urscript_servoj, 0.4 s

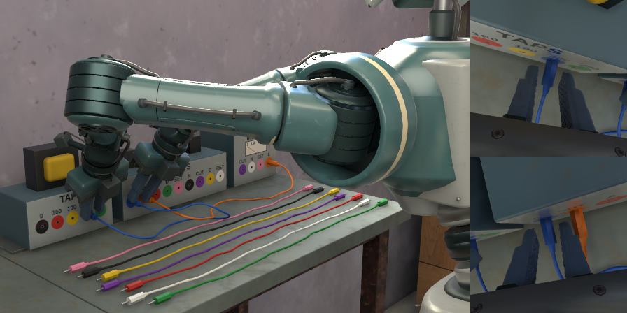R joints 92 -10 -107 56 -105 55 -99, 597 141 842, 49 20 -85, -2 -97 -24, 23. L joints 104 50 -122 94 -100 39 -125, 594 259 841, 51 -17 -84, 3 -98 22, 23. Torso joints 307. Base. Camera -443 943 1253, 67 -70 -24, -72 -69 0
servoj([1.5978, -0.1750, -1.8647, 0.9818, -1.8363, 0.9629, -1.7330]) # right
rq_move(201) # right
servoj([1.8130, 0.8778, -2.1232, 1.6326, -1.7380, 0.6877, -2.1749]) # left
rq_move(201) # left
set_torso([0.307])
set_base([0.000, 0.000, 0.0000])

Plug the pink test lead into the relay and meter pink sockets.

servoj([1.7309, -0.0375, -1.8788, 1.2771, -1.8475, 1.1788, -1.3440]) # right
servoj([1.9480, 0.8998, -2.1693, 1.7850, -1.8711, 0.9098, -1.7388]) # left
set_torso([0.306])
